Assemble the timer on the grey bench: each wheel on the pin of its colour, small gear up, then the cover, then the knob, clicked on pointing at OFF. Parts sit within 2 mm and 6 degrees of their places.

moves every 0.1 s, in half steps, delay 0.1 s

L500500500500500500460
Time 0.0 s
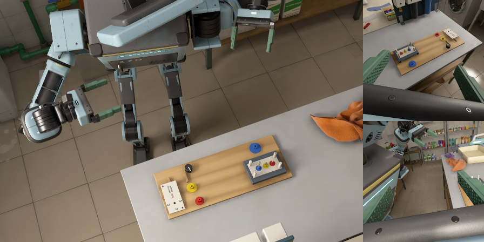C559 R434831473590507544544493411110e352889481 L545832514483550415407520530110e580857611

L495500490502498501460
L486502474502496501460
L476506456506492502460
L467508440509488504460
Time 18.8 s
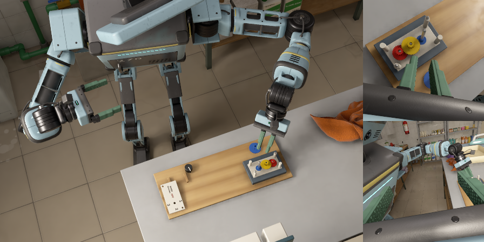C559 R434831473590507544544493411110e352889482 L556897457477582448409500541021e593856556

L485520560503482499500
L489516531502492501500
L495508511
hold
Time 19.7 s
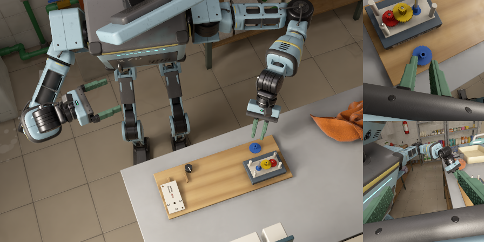C559 R434831473590507544544493411110e352889482 L553901469483583447405500530021e593854568

L494528477500490500500
L493530474500488500500
L493530481
L496520488
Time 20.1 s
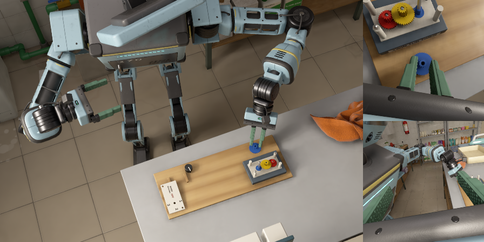C559 R434831473590507544544493411110e352889481 L552907464487583446403500523021e593857562

L497510493
hold
hold
hold
L502500501500500500486
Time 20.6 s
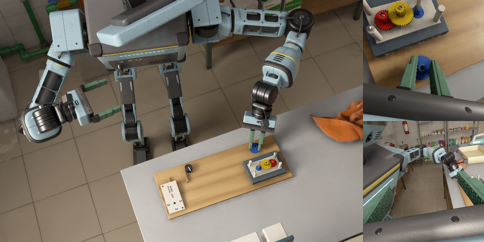C559 R434831473590507544544493411110e352889481 L551909462488583446403500523021e593858560

hold
L500500500
hold
L500490500
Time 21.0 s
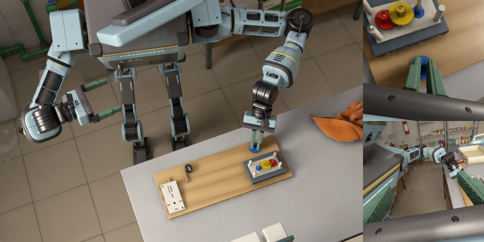C559 R434831473590507544544493411110e352889481 L551909462488583446403500523011e593858560

L500474500
L500450493
L501426479
L503418459501498498500
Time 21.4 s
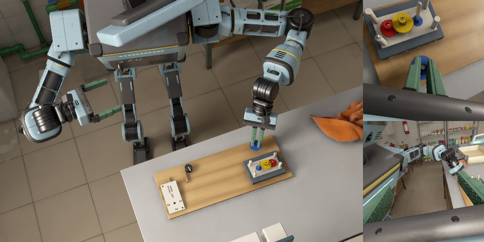C559 R434831473590507544544493411110e352889481 L551901461487583446403500523011e593857560

L503430433
L503452418e486496422
L504474417
L504496436
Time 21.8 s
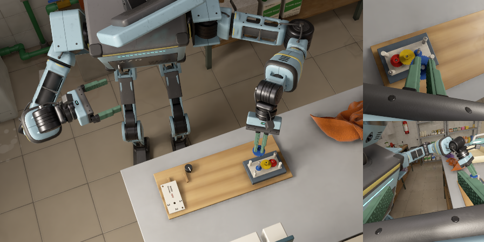C559 R434831473590507544544493411110e352889481 L552887447488583446402500522011e591857546

L502516468
L501520491
hold
L500502500
